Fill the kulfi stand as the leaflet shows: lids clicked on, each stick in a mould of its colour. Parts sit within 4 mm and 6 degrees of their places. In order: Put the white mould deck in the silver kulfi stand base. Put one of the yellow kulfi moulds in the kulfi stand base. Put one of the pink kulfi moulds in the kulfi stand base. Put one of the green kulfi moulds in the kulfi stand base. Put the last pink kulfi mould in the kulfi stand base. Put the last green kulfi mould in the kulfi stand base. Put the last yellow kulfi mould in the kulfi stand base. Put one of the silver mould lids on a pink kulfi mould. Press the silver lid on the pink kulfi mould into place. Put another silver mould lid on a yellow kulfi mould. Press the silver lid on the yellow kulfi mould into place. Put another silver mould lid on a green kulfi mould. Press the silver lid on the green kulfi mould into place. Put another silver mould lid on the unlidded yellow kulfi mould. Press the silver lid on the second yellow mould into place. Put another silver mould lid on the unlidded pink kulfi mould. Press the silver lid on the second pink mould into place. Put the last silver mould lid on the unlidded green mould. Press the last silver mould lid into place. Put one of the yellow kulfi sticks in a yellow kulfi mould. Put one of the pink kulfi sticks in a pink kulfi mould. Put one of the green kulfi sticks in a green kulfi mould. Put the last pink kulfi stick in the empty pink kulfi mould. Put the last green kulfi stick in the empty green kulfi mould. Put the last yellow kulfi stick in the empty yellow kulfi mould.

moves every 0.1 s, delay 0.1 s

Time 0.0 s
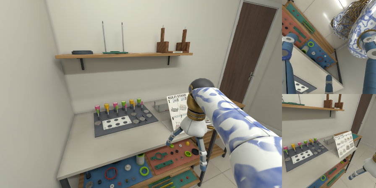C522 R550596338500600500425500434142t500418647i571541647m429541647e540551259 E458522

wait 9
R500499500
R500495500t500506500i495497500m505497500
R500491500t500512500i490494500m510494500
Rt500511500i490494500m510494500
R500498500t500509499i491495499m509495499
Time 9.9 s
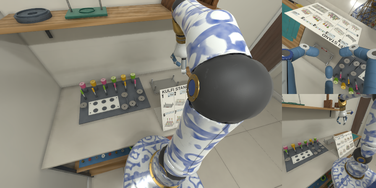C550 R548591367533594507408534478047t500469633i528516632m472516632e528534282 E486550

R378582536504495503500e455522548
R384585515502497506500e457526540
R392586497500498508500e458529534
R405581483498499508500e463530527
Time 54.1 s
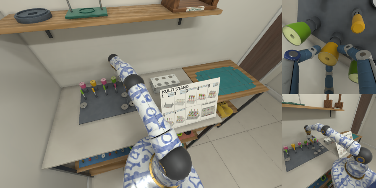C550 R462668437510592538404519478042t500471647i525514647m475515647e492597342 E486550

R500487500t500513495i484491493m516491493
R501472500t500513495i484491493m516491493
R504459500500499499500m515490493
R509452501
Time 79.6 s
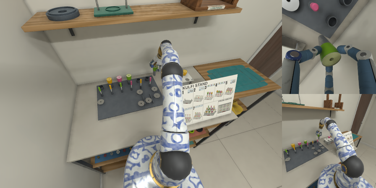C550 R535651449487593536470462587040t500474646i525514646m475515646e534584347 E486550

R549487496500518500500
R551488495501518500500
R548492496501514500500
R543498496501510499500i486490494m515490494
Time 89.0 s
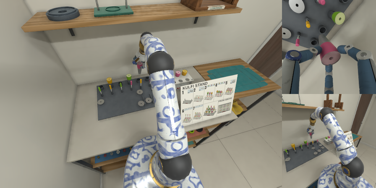C550 R502634435485592535464462585040t500474646i525515646m475514646e518564333 E486550

R555504501500506500500
R555504501499506499500i485490493m515493494
R555504501499506499500
R554504501500506500500
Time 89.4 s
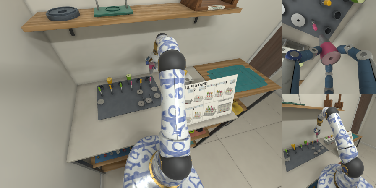C550 R526636436488593536471462588040t500474646i525515646m475514646e528563334 E486550

R555504501501505500500
R554504501501505500500
R554504502500506500500
R554504502500506499500
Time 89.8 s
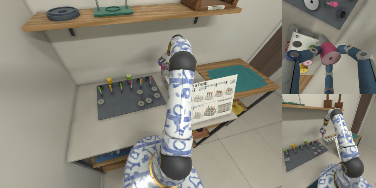C550 R549638436491592537478462590040t500474646i525515646m475514646e538565335 E486550

R555504501500506499500
R554504501501505500500
R554504501501505500500
R554505502501506500500
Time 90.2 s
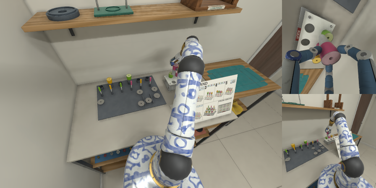C550 R573640437494592538486462591040t500474646i525515646m475514646e549572338 E486550

R553505502501506500500
R549510502501504500500
R544515501501503500500
R530519501
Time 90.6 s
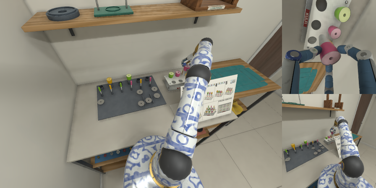C550 R596643437496592539493461592040t500474646i525515646m475514646e561585341 E486550

R514518501
R505511501500500499500
hold
hold
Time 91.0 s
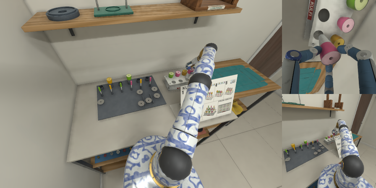C550 R604650438497592539494461592040t500474646i525515646m475514646e567596342 E486550

hold
R501507498498500500500
R501515497496500499500
R501524498
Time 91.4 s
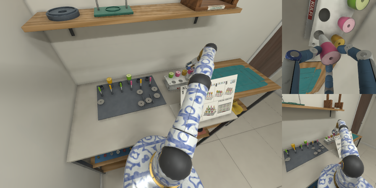C550 R605651437497592538494462592040t500474646i525515646m475514646e567597343 E486550

R499527499499500500500
R499526499
R500523500
R500517500
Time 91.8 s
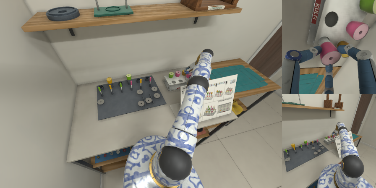C550 R605662437498594535493465593040t500474646i525515646m475514646e567601343 E486550

R500511499500501500500
R500506499500508500500
R499502500500515500500
R498500500500518500500t500512496i485489493m515494494
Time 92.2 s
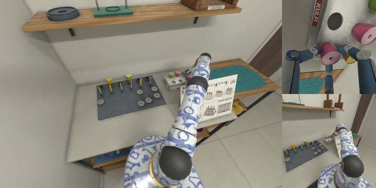C550 R605668437499594535498465594040t500474646i525515646m476515646e566600344 E486550

R498500500500519500500
R498500500500519499500
R498500500500517499500
R499500500500510500500i484491493m513492495
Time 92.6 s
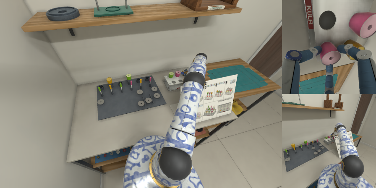C550 R604668437509593534524464590040t500474646i526514646m477515645e560595345 E486550

hold
R500500501500501500500
Ri481492492m511490495
hold
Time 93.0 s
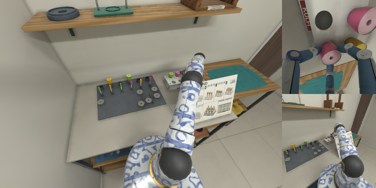C550 R604668437512594533532465588040t500474646i527513646m478516645e559595345 E486550

Rt500509497i486495495m508492497
Rt500503499i495498499m503498499
R500499500t500499500i501500500m500501500
Rt500499500i501500500m499501500
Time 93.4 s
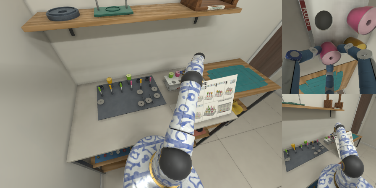C550 R604668437512594533532465588041t500473647i527513646m477516646e559595345 E486550

R500499500t500499500i502501500m499501500
Rt500498500i502501500m498501500
Rt500493500i504503500m495502500
Rt500492499i503504500m494501500
Rt500495499i501503500
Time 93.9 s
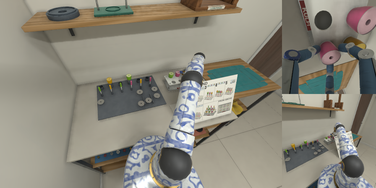C550 R604668437512593533532465588048t500469647i531515646m474518646e559595345 E486550

R500497500t500498500
R500486500t500494500i504503500m493503500
R497474500499499500500i504503500
R483472500499495500500
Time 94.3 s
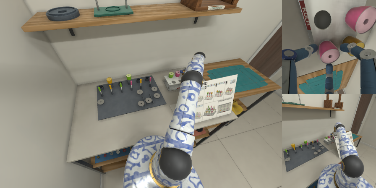C550 R604665437513593533532464588058t500463646i532518646m469519646e559594345 E486550

R467476501499492500500
R455485501498490499500
R448493501498488499500
R445497501498488500500e470481498
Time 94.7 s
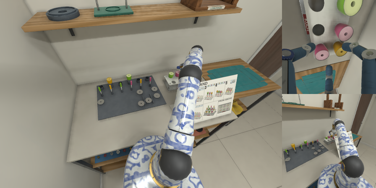C550 R592656437510594533523466591067t500458646i536520646m464521646e552584344 E486550

R445498500498488500500
R446498500499488500500
R446498500499488500500
R445498501499488500500
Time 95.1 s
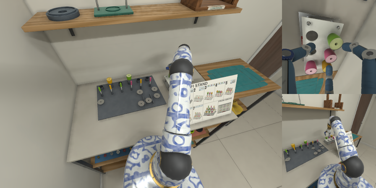C550 R568655438505594532505467594067t500458646i536520646m464521646e540576342 E486550

R445498502499488499500
R446498501499488500500
R445498501499488500500
R445498500499488500500
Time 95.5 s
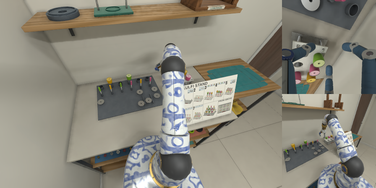C550 R544654438500595532488468594067t500458646i536520646m464521646e531573341 E486550

R445498501500488500500
R446498501500488500500
R446498501500487500500
R445498501500488500500
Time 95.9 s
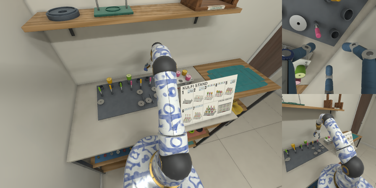C550 R520653438495595531471469591067t500458646i536520646m464521646e522573341 E486550

R445498501501488500500
R445498501501488500500
R446498501501488500500
R449500501501489500500
